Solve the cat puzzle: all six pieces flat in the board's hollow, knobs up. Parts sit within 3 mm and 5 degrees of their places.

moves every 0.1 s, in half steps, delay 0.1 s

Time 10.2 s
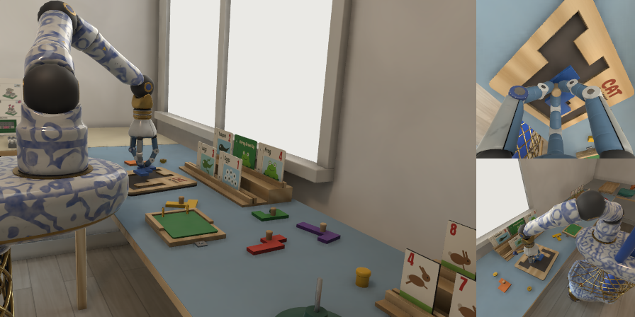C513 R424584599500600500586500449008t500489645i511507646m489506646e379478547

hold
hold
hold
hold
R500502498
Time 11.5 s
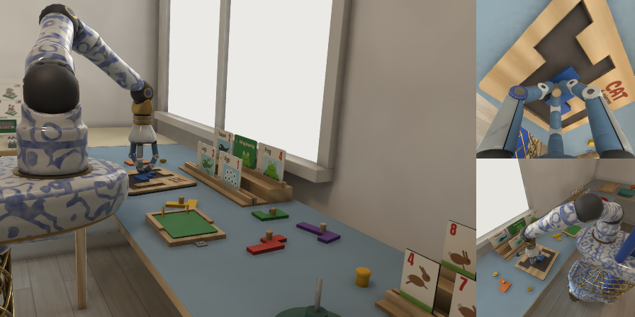C513 R424589597501600499586499449008t500489645i511507646m489506646e379480548

R500510500
R500506498
R500502498
hold
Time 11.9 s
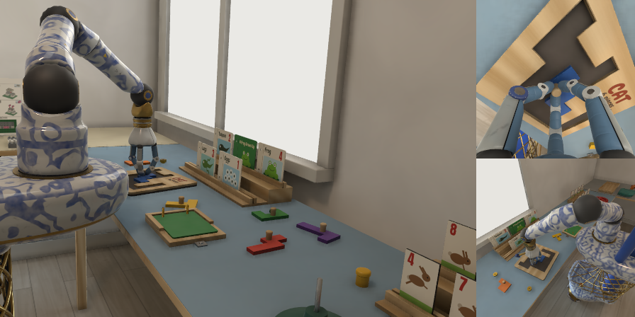C513 R424590597501600499586499449008t500489645i511506646m490506646e379481548

hold
R500500500t500507497i490494494m510496495
R500498500t500502499i497498499m502499499
Rt500499500i501500500m499500500
R498496500t500499500i501501500m499501500
Rt500498500i501501500m499501500
Rt500498499i502501499m498501499
R502498500t500494500i505503500m495503500
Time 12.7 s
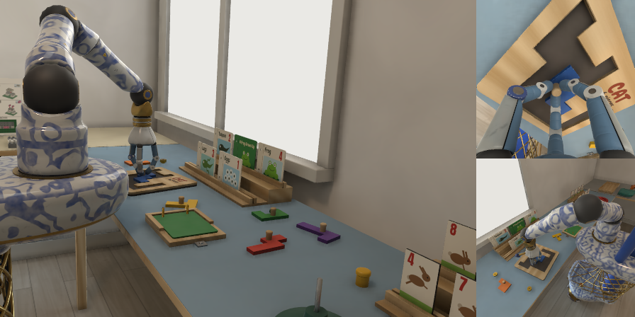C513 R424590597501600499586499450013t500486646i514508646m487507646e379480548

Rt500494500m495503500
R500496500t500495501
R500494498
R500486498
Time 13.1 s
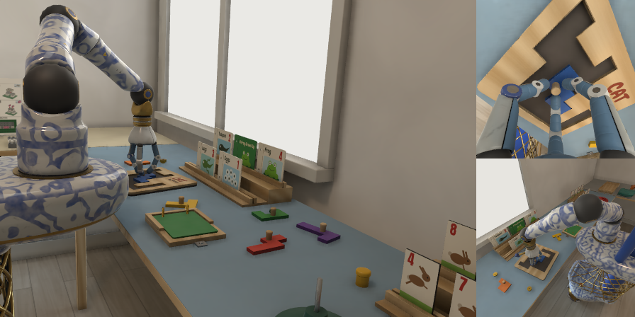C513 R424589597501600499586499450025t500480646i518510646m482510646e379480548

R502476496500498500500
R509464483500496500500e493478486
R520454463500492500500e497462476
R536452432498482500500
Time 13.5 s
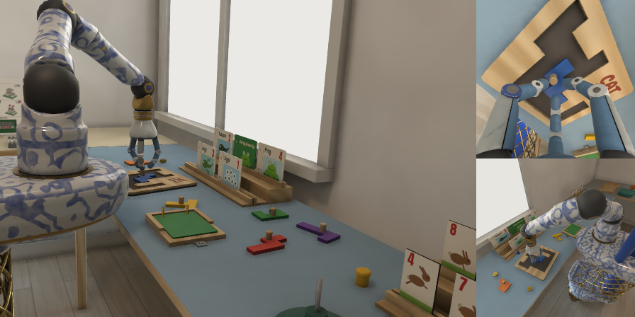C513 R426583594501600499588499452026t500479646i518511647m482510646e379477546

R552458405498474500500
R563474391498472500500
R567488388498470500500
R569496390498470500500e556458471
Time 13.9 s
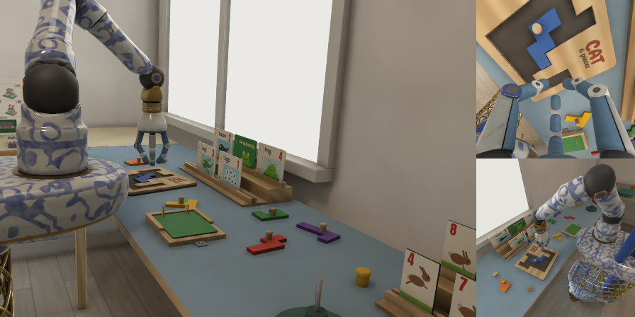C513 R438576574501600500595499469026t500479646i518511647m482510646e385463537

R571500390498470500500e560466475
R574500394498470500500e568472474
R578500398498470500500e574478474
R582500403498470500500e576484476
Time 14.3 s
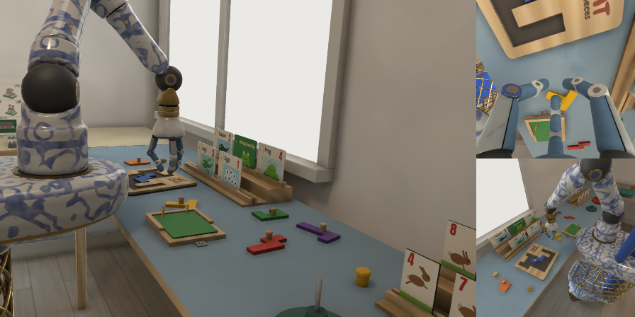C513 R454575551501600500600499492026t500479646i518511647m482510646e399454531

R586500407498470500500e577492479
R589500413498470500500
R591500419498468500500
R595500423498468500500
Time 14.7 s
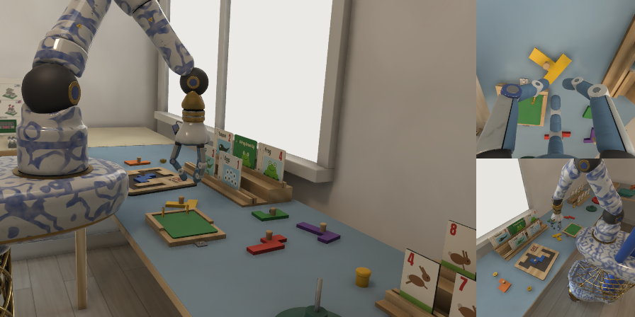C513 R473575531500600501599500516026t500479646i518511647m482510646e417451525

R598498428498470498500
R604498434498470498500e575524486
R608500440498470500500
R611500444498470500500
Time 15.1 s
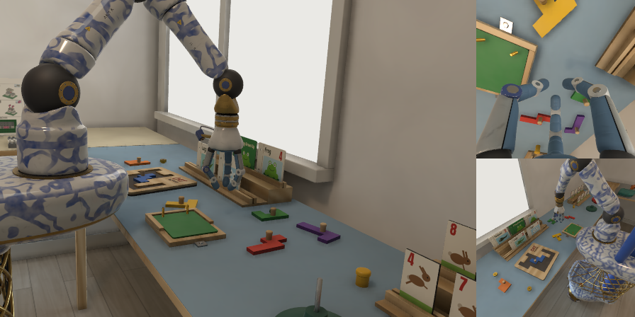C513 R496575516500600500592500539026t500479646i518511647m482510646e435455521

R613500449500470498500
R617498453500470498500
R619500455498470500500e578556473
R623508459500470500500e580570471
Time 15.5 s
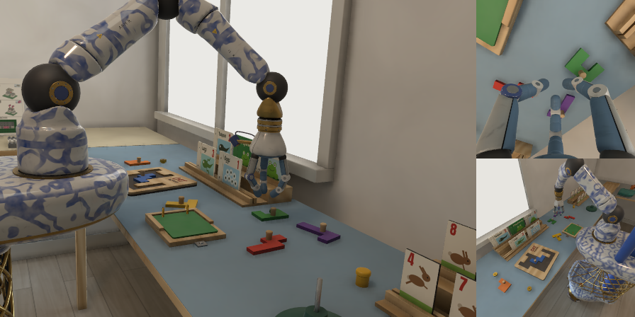C513 R522575505500600500581500559026t500479646i518511647m482510646e454464516

R622516463500470498500
R614524469500472498500
R600532476500476498500
R567532484500484496500
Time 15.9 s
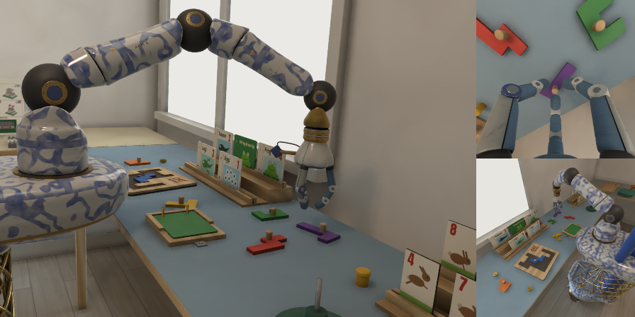C513 R548579498499600500566501575026t500479646i518511647m482510646e472482507

R532526494500492496500
R512514501
R504506502
R500502502
